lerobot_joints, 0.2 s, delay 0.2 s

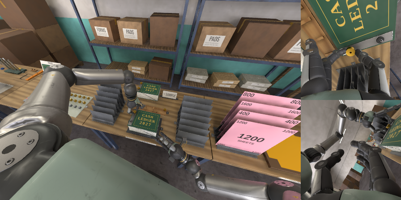R joints 45 29 -126 91 65 37 -143, 344 70 192, 14 90 41, 42 32 -85, 32, tips 0 -27 146, 23 9 146, 0 23 147, -23 23 147. L joints 82 57 -101 102 -74 -8 118, 487 330 112, 0 0 -100, -96 27 0, 20, tips 0 19 144, 23 -90 139, 0 -18 146, -23 -91 138. Torso joints 866. Base. Camera 127 34 751, 60 27 -75, 41 -91 0
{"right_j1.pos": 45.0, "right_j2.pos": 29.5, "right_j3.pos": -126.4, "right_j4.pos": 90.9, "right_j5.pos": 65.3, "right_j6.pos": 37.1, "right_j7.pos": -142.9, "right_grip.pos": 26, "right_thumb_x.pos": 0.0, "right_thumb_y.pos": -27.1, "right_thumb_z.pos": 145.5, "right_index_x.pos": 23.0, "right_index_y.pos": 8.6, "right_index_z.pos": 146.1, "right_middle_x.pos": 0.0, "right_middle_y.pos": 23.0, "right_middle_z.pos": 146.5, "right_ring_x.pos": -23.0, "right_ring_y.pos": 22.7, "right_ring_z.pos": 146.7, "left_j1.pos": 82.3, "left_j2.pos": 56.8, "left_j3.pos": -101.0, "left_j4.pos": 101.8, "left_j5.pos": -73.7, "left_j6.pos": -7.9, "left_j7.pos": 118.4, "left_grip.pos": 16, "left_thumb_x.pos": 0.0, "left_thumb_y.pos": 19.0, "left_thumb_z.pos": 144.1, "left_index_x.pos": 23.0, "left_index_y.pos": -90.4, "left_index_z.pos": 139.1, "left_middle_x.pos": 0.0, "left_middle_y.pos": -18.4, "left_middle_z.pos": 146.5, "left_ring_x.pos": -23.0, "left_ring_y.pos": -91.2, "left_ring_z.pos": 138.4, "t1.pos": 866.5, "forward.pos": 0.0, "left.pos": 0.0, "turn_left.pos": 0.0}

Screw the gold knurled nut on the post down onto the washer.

{"right_j1.pos": 45.0, "right_j2.pos": 29.5, "right_j3.pos": -126.4, "right_j4.pos": 90.9, "right_j5.pos": 65.3, "right_j6.pos": 37.1, "right_j7.pos": -142.9, "right_grip.pos": 25, "right_thumb_x.pos": 0.0, "right_thumb_y.pos": -27.3, "right_thumb_z.pos": 145.6, "right_index_x.pos": 23.0, "right_index_y.pos": 8.5, "right_index_z.pos": 146.1, "right_middle_x.pos": 0.0, "right_middle_y.pos": 23.0, "right_middle_z.pos": 146.3, "right_ring_x.pos": -23.0, "right_ring_y.pos": 23.4, "right_ring_z.pos": 146.7, "left_j1.pos": 82.3, "left_j2.pos": 56.7, "left_j3.pos": -101.0, "left_j4.pos": 101.7, "left_j5.pos": -73.8, "left_j6.pos": -7.9, "left_j7.pos": 118.2, "left_grip.pos": 23, "left_thumb_x.pos": 0.0, "left_thumb_y.pos": 25.2, "left_thumb_z.pos": 144.2, "left_index_x.pos": 23.0, "left_index_y.pos": -89.3, "left_index_z.pos": 140.0, "left_middle_x.pos": 0.0, "left_middle_y.pos": -23.0, "left_middle_z.pos": 145.5, "left_ring_x.pos": -23.0, "left_ring_y.pos": -93.0, "left_ring_z.pos": 136.9, "t1.pos": 866.5, "forward.pos": -0.1, "left.pos": 0.0, "turn_left.pos": 0.0}
